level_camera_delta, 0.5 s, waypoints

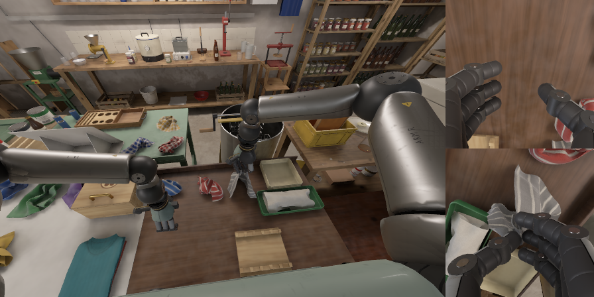R 93 560 400, 0 100 0, -64 0 77, 0, tips 0 -7 143, 23 4 144, 0 10 147, -23 4 145. L -211 636 210, 0 100 -1, -11 1 99, 40, tips 0 30 145, 23 -28 146, 0 -28 147, -23 -28 146. Base. Camera 777, 0 73 69, 100 0 0

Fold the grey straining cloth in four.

R496456486499459500499t500506498i500499500m500492498r500499500 L490497496500500500499t500500500i500500500m500500500r500500500 B500500500
